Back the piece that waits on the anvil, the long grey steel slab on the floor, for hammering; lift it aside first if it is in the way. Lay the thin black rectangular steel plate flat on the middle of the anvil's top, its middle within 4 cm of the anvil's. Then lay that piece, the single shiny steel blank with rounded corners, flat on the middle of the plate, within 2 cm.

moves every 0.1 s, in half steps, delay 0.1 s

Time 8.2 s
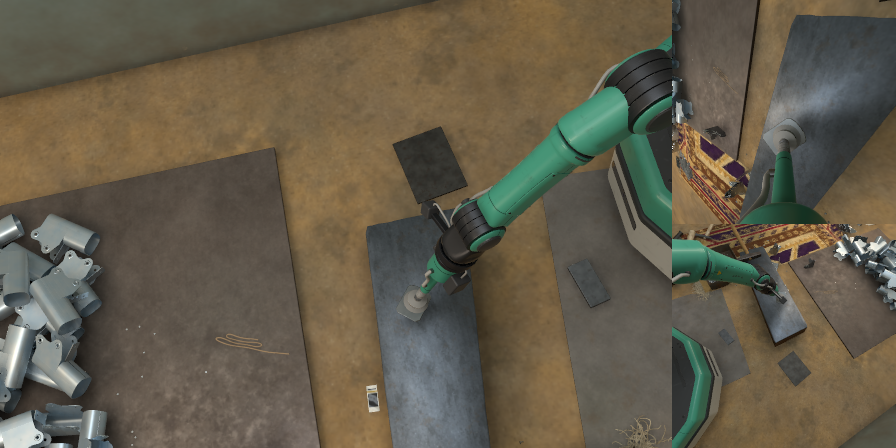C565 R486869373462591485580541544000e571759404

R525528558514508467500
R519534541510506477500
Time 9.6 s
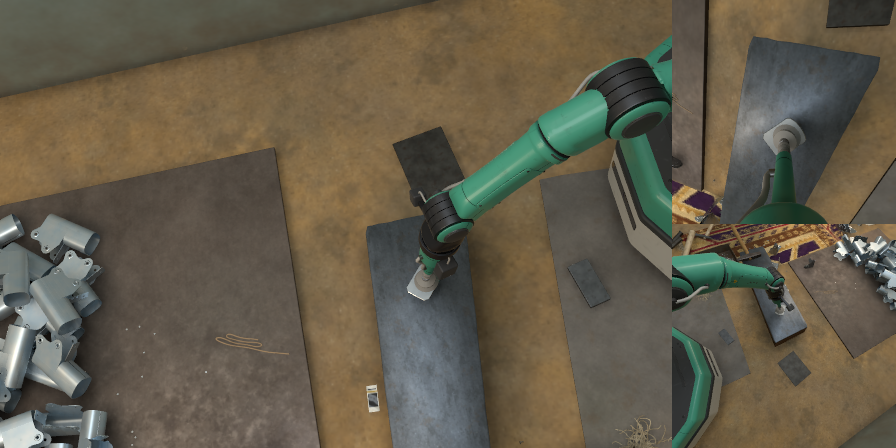C565 R490876382481598494588520543000e566767406

R500514500500500500500
R502526499501500496500
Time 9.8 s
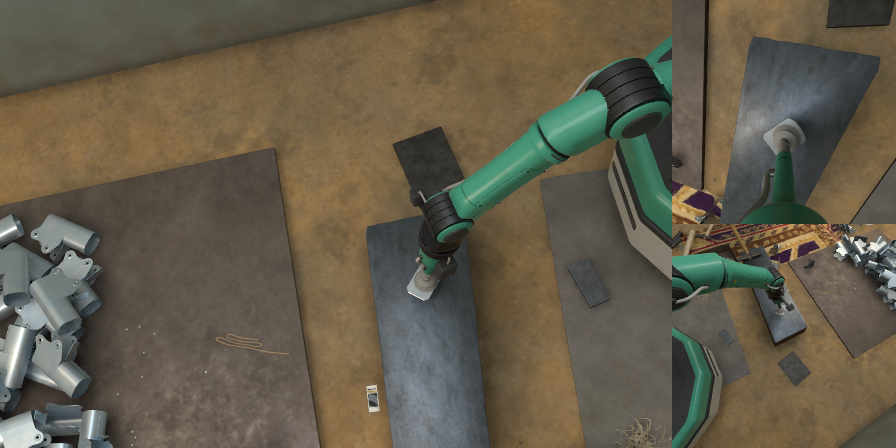C565 R490877382482598494588519543000e566768406

R502528499
R498518501
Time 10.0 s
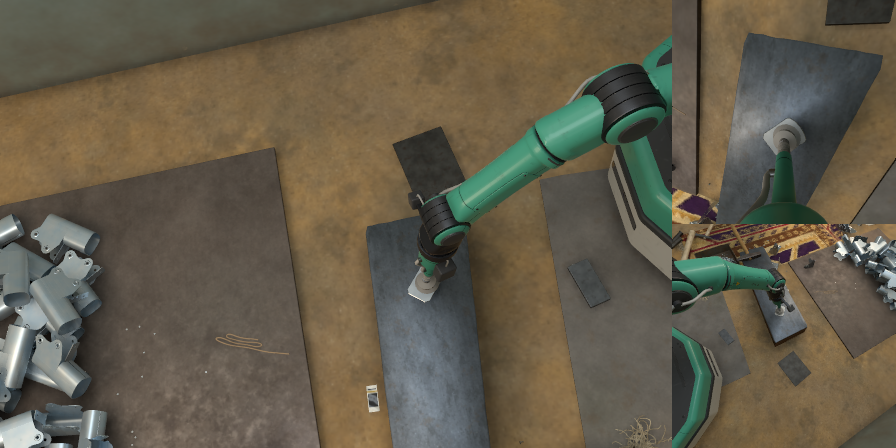C565 R490880382484599495589516543000e565771406

R498510501
hold
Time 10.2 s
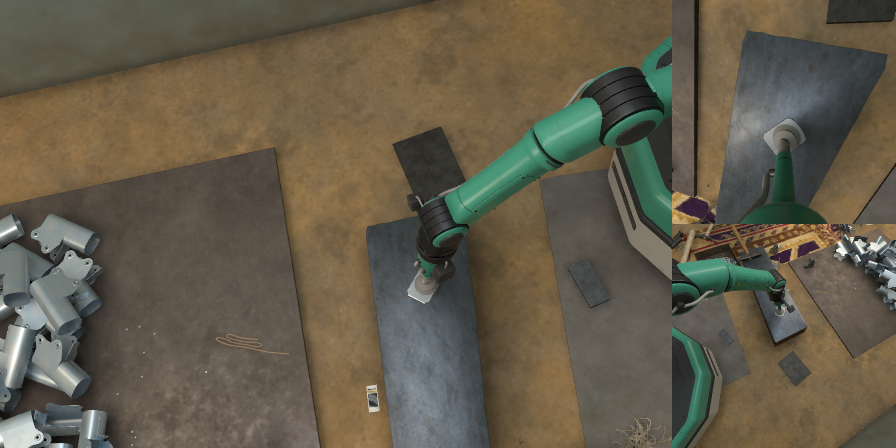C565 R490881382484598494589517543000e565771406

hold
R502506499502500499530
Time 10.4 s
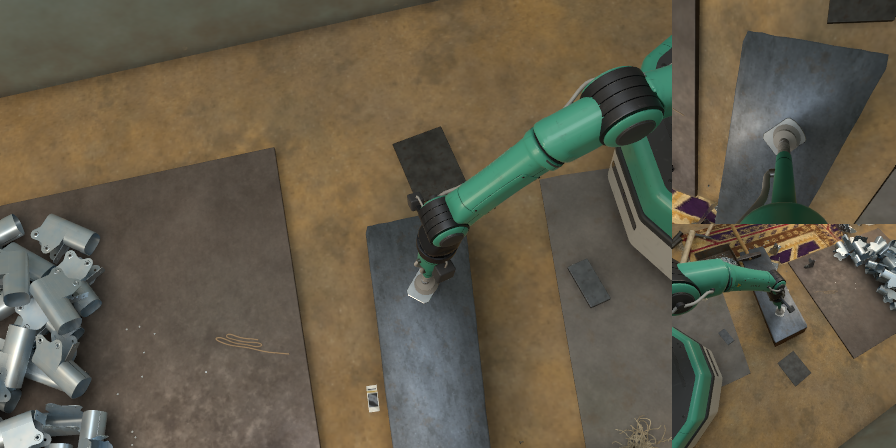C565 R490881382483598494589517543000e565771406

hold
hold
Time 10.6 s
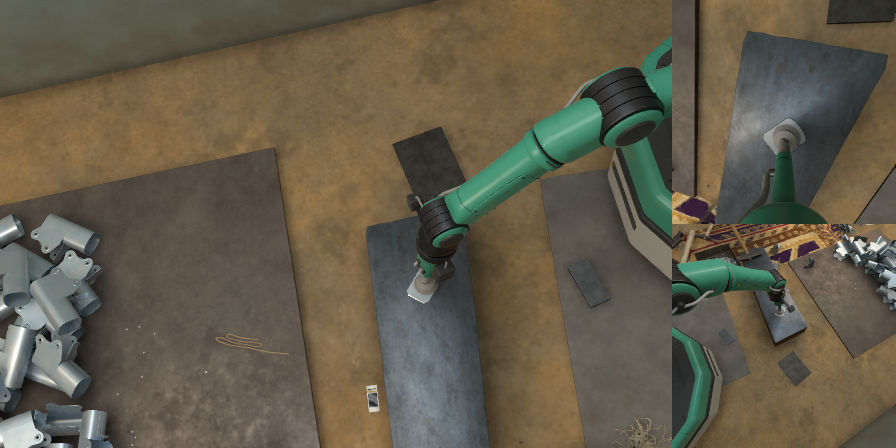C565 R490881382484599495589517543040e565772406

hold
hold
